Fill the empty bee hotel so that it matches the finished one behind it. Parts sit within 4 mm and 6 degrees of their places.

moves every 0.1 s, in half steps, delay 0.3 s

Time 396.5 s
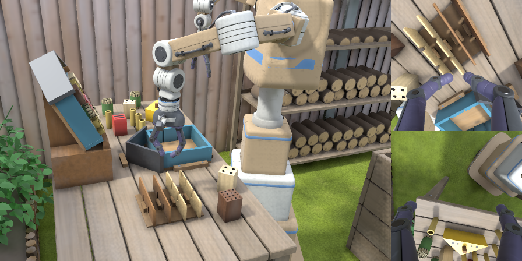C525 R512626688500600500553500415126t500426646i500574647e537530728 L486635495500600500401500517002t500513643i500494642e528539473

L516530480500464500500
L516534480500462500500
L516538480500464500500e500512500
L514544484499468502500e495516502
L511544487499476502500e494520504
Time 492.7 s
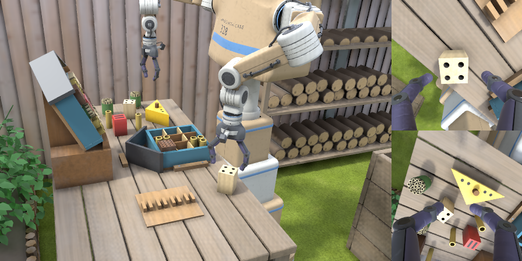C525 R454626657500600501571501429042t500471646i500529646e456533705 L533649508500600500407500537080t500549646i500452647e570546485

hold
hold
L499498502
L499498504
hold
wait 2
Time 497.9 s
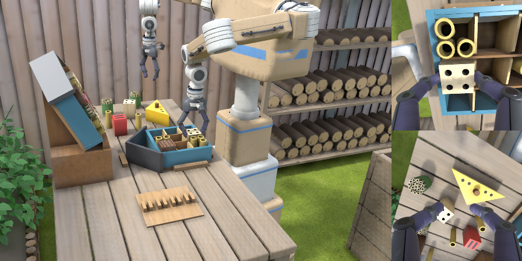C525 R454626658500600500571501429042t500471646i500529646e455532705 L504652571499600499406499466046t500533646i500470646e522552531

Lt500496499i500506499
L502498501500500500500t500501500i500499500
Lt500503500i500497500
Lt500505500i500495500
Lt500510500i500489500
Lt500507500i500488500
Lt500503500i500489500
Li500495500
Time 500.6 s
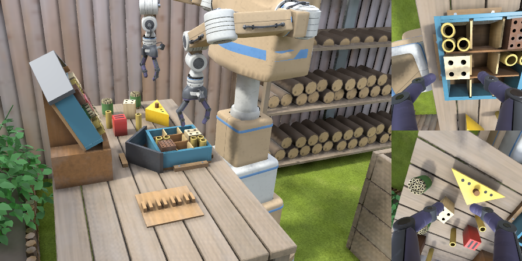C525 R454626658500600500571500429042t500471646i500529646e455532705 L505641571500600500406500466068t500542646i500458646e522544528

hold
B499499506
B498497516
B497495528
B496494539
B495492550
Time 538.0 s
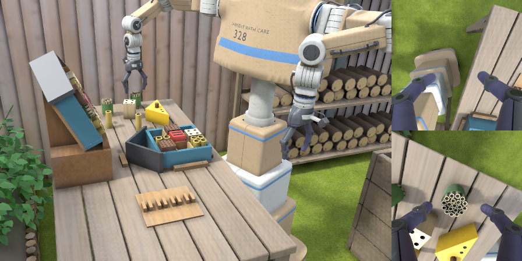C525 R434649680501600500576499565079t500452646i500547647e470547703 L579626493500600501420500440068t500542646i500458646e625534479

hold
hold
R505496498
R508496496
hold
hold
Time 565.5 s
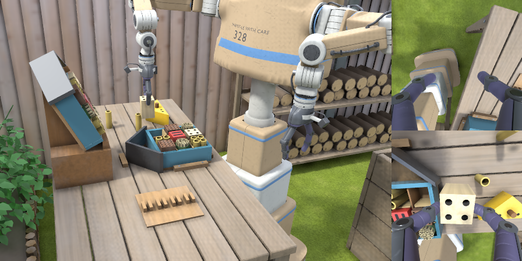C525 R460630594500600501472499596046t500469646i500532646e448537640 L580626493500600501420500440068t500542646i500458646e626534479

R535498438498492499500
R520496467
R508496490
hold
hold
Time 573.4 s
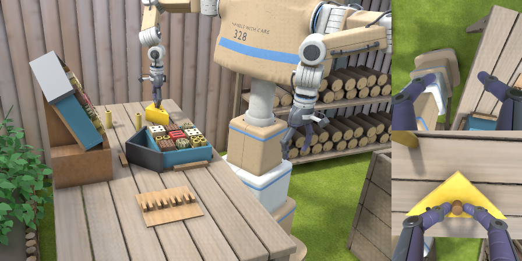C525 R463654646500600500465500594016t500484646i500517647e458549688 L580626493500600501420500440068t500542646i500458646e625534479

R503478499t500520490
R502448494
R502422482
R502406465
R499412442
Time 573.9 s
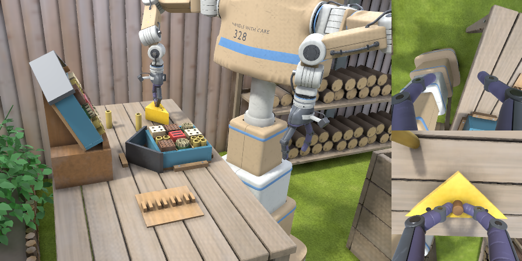C525 R463650645500600499465500594012t500487645i500515646e459548689 L579626493500600501420500440068t500542646i500458646e626534479

R498426421
R499452406
R499470394e457474381
R501486390e465476377
R498492391e479480380
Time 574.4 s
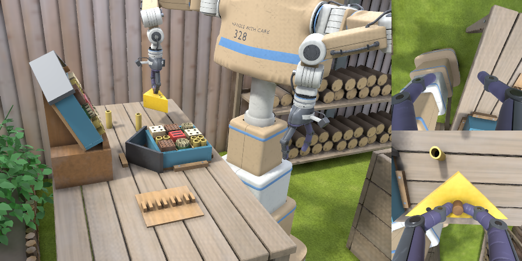C525 R462631629499600499465500594012t500487645i500515646e452542677 L580626493500600501420500440068t500542646i500458646e625534479

R500496392
R498498391
R499496389
R499496394e515490397
R500494392e524482396
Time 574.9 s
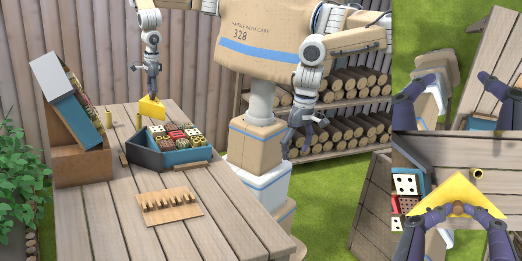C525 R461630600500600500465500594012t500487645i500515646e447538646 L580626493500600501420500440068t500542646i500458646e625534479

R498494393e532490399
R498496393e540498400
R498500397
R498502410
R499504425
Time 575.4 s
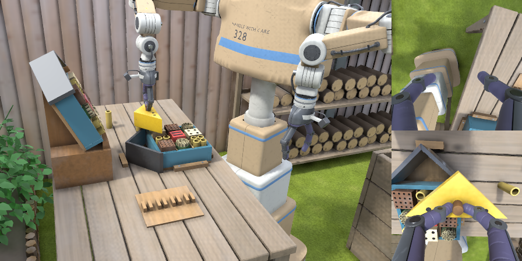C525 R461630572500600500465500594012t500487645i500515646e454536619 L580626493500600501420500440068t500542646i500458646e626534479

R498504453
R498500480
hold
hold
hold
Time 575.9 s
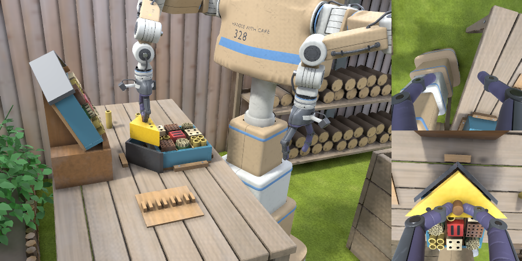C525 R460631555500600500465500594012t500487645i500515646e463538604 L580626493500600501420500440068t500542646i500458646e626534479

hold
R501510504
R501524503
R497524503
R496514501
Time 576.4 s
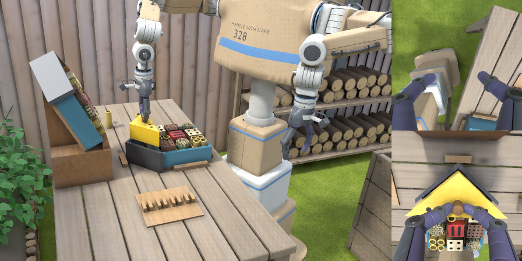C525 R460632555500600500465500594012t500487645i500515646e463539604 L580626493500600501420500440068t500542646i500458646e626534479

R497514501
R499518504
R501528504
R501540504
R501548504499500502500
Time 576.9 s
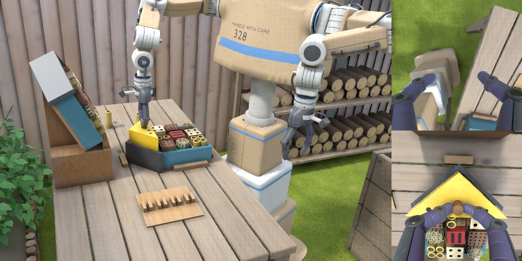C525 R459638554500600500465500594012t500487645i500515646e464543603 L580626493500600501420500440068t500542646i500458646e626534479

R501546504
R503538503
R503530503500500500500
R501514503
R501502504
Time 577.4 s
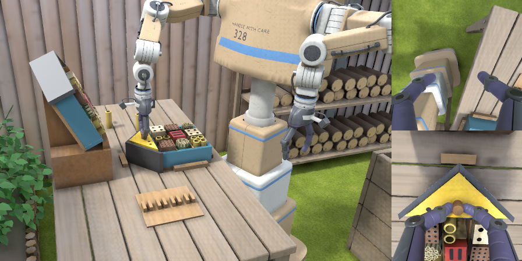C525 R459650554499600500465500594012t500487645i500515646e467551601 L580626493500600501420500440068t500542646i500458646e626534479

hold
hold
R501498504t500515493i500477489
Rt500505498i500492497
R501496504t500499500i500501500
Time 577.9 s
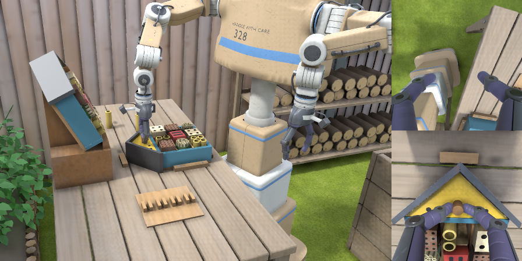C525 R459652554499600500465500594012t500487645i500516646e468553600 L580626493500600501420500440068t500542646i500458646e626534479

Rt500497500i500503500
Rt500495500i500504500
Rt500481500i500517500
Rt500481500i500517500
Rt500486500i500512500
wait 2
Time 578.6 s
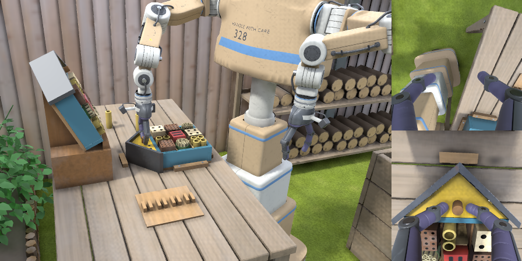C525 R459652554499600500465500594044t500470646i500530646e468552600 L580626493500600501420500440068t500542646i500458646e626534479

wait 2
R500494506
R492474516500504500500
R480456533500510500500
R460456560500520500500
R443472584500528500500
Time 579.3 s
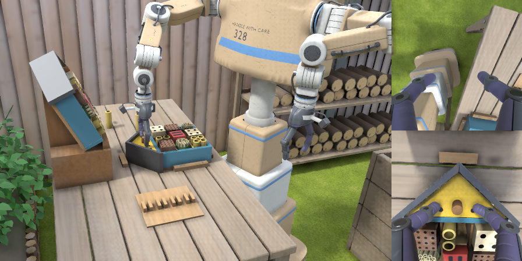C525 R459650555499600500466499594053t500464646i500534646e466551602 L580626493500600501420500440068t500542646i500458646e626534479

R435486594501532498500
R434494597501532498500
R434496597501532498500
R434498597500532500500
R434498597500532500500
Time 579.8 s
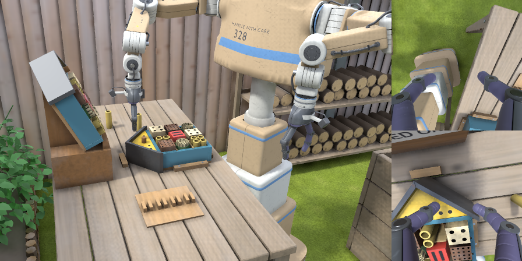C525 R445644575499600500489500599053t500464646i500534646e453546621 L580626493500600501420500440068t500542646i500458646e626534479

R434498597500532500500
R435498594500532500500
R436498592500532500500
R438502591500532500500
R442508586500530500500
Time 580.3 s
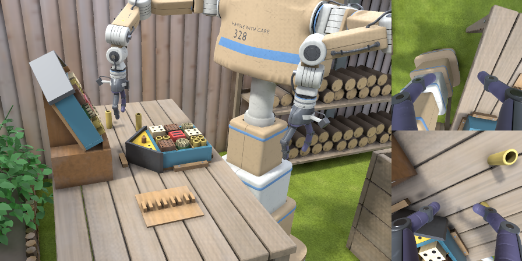C525 R427644599500600500518500598053t500464646i500534646e448546642 L580626493500600501420500440068t500542646i500458646e626534479

R451520572500524500500
R467526550502516501500
R484520528502508501500
hold
R502496501499500502500
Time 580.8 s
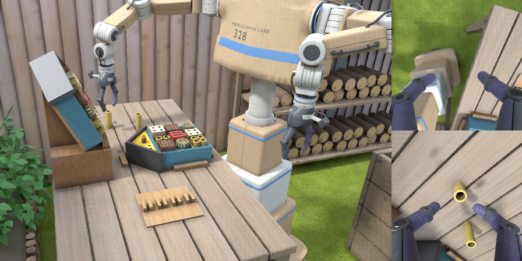C525 R413648619501600500541500591053t500464646i500534646e448549650 L580626493500600501420500440068t500542646i500458646e626534479

hold
hold
hold
hold
R505496498
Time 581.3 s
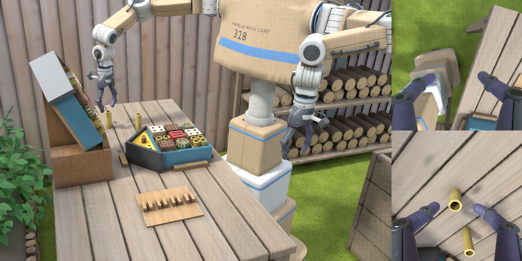C525 R413649620500600500542500591053t500464646i500534646e448550651 L580626493500600501420500440068t500542646i500458646e626534479

hold
hold
hold
R505518498t500511500i500489500
R508536496500502500500
R507530498t500511500i500488500
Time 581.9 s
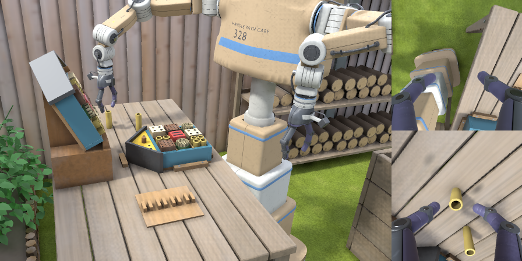C525 R413649620500600500542500591053t500464646i500534646e448550651 L580626493500600501420500440068t500542646i500458646e626534479

Rt500511500i500489500
Rt500503500i500498500
Rt500504499i500494498
Rt500507497i500488496
R502490501t500511496i500483494
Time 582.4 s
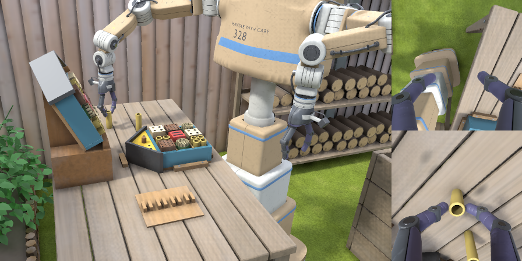C525 R413655619500600500542500591024t500480646i500520647e448553648 L580626493500600501420500440068t500542646i500458646e626534479

R505464498i500485495
R508434494500502500500
R521412484500508500500
R535408472500514500500
R553418453500520500500e499454497
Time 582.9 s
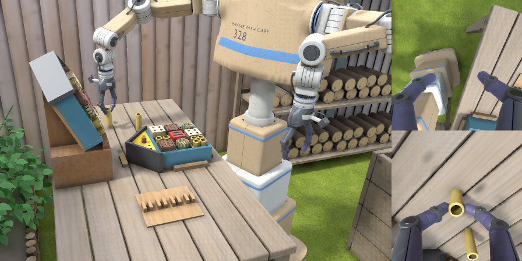C525 R414648618500600500543500590020t500481645i500518645e448549651 L580626493500600501420500440068t500542646i500458646e626534479

R566438440501524498500
R576462429501528498500
R579480426501530498500e500492451
R582492423501530498500e504488436
R582496423500532500500
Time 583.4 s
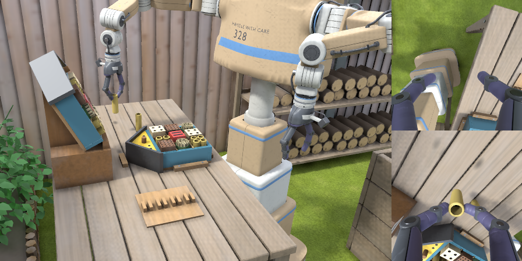C525 R427631606500600500558501581020t500481645i500518646e447540651 L580626493500600501420500440068t500542646i500458646e626534479

R584496424500532500500e509492427
R583498428501532498500e515496422
R579496426499532497500e518504424
R582498425498532499500e527500416
R582496425500532500500e533494412
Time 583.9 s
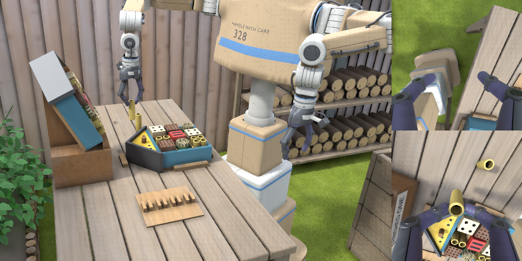C525 R448630586500600500578500562020t500481645i500518646e449537634 L580626493500600501420500440068t500542646i500458646e626534479

R578498430500530500500e538502416
R569498437498526499500e535506430
R552498455498520499500
R528496476498512499500
R510500495
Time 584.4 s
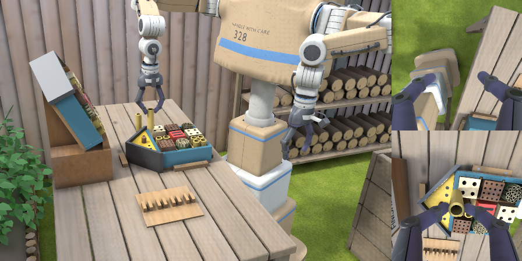C525 R468630566500600500592500539020t500481645i500518646e457538614 L580626493500600501420500440068t500542646i500458646e626534479

hold
hold
hold
hold
R499498504
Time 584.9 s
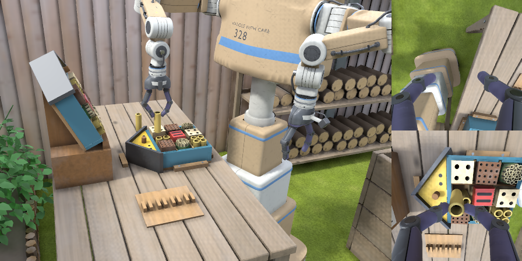C525 R471630563500600500594500534020t500481645i500518646e459538610 L580626493500600501420500440068t500542646i500458646e625534479

R498498506
R498498506
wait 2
R501512504502500501500
R501524504
R501530503501498503500
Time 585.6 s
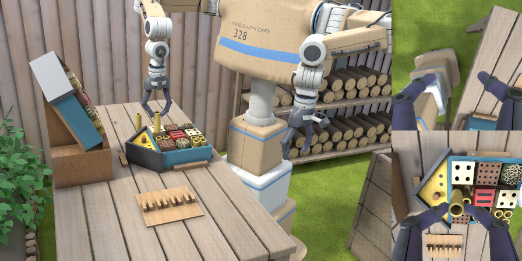C525 R471630563500600500594500534020t500481645i500518646e459538610 L580626493500600501420500440068t500542646i500458646e626534479

R503528499
R503524499
R501522503
R501530504
R499540504
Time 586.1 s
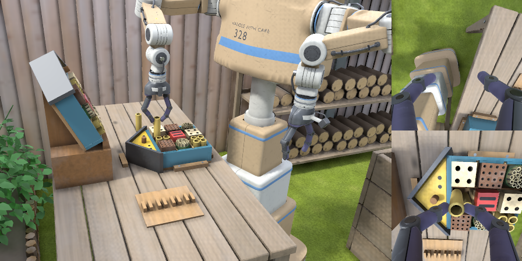C525 R471637563499600501594501535020t500481645i500518646e460543608 L580626493500600501420500440068t500542646i500458646e626534479

R499548502
R499546502
R501538503
R501528504
R501514504
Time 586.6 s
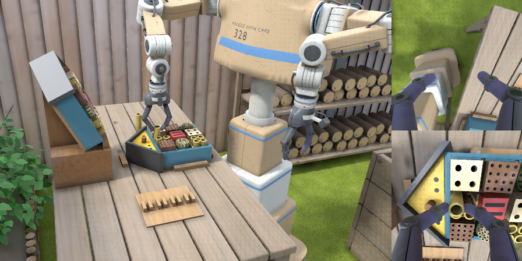C525 R471647563499600501594501535020t500481645i500518646e462550607 L580626493500600501420500440068t500542646i500458646e626534479

hold
hold
hold
Rt500505499i500493498
Rt500501500i500499500
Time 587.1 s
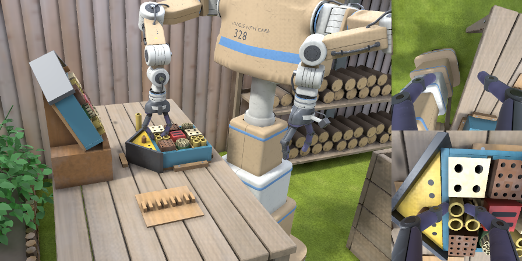C525 R471652563499600501594501535021t500480646i500518646e463553606 L580626493500600501420500440068t500542646i500458646e626533479

Rt500498500i500502500
R501496503t500496500i500504500
Rt500489500i500511500
Rt500486500i500515500
hold
Rt500495500i500507500
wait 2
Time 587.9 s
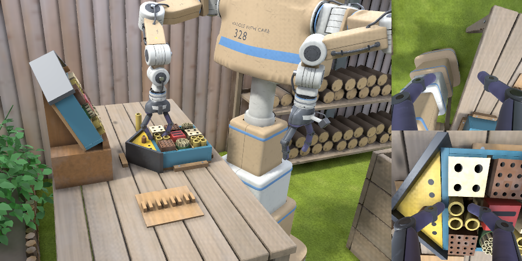C525 R471652563499600501594501535047t500467646i500530646e463552606 L580626493500600501420500440068t500542646i500458646e626534479

hold
hold
R498484506
R497460508500502500500
R488450528500504500500
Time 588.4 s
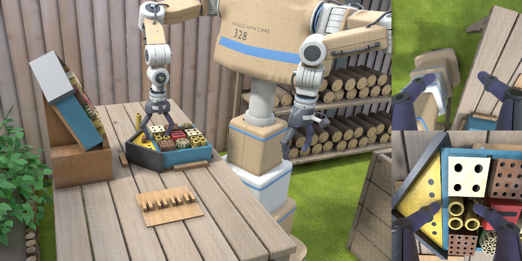C525 R471652563499600501594501535053t500465646i500534646e463552606 L580626493500600501420500440068t500542646i500458646e626534479

R474462561498508499500
R460478588499512497500
R455490597501514498500
R455496597501514498500e466488585
R457498597500514500500
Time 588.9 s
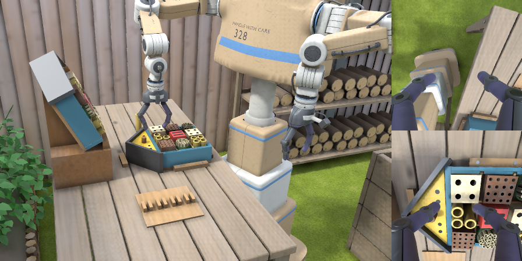C525 R466644573499600500595501530053t500465646i500535646e455547618 L580626493500600501420500440068t500542646i500458646e625533479

R457498597500514500500
R456500595500514500500
R457504593501514498500
R459508592501512498500
R466514577500510500500
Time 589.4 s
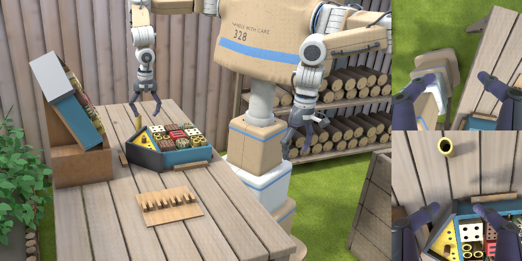C525 R454644598499600500598501518053t500465646i500535646e448545643 L580626493500600501420500440068t500542646i500458646e626534479

R475524559500508500500
R485522537
R495510515
R501500504501502503500
R502498501
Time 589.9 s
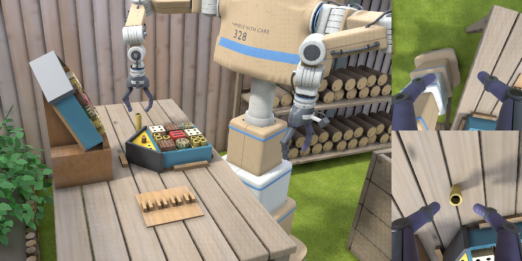C525 R446649615501600500600499510053t500465646i500535646e448547659 L580626493500600501420500440068t500542646i500458646e626534479

R502498501500500500500
hold
hold
R503514499t500511500i500489500
R505528498t500512500
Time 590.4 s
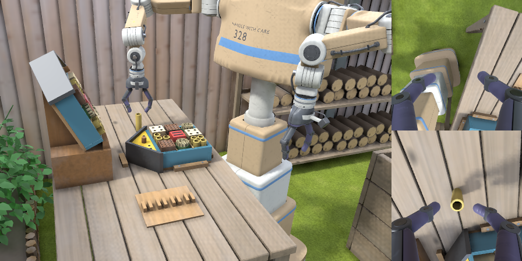C525 R446649616500600500600500509053t500465646i500535646e448547660 L580626493500600501420500440068t500542646i500458646e626534479

R505522498t500512500i500489500
R502506501t500512500i500489500
Rt500504500
Rt500503499i500495499
Rt500506497i500490496
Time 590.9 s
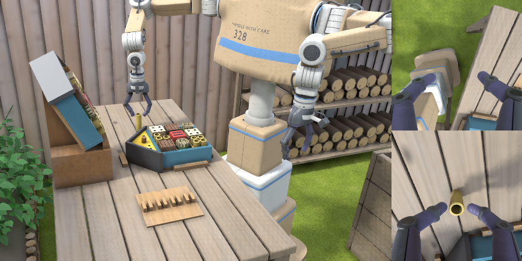C525 R446654615500600500600500509026t500480646i500522646e448550658 L580626493500600501420500440068t500542646i500458646e626534479

R502492501t500511496i500486495
R503464497e498480499
R507432492500502500500t500511496i500486495e498460506
R516412480500506500500e497456497
R528408463500512500500e496456482
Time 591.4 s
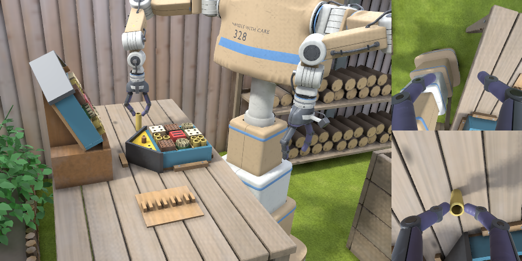C525 R446651615500600500600500509020t500482645i500519646e448548658 L580626493500600501420500440068t500542646i500458646e626534479

R540420442500518500500t500510497
R549440426501524498500
R557464416501526498500
R562480409500528500500e510488393
R562492408500528500500e518482388
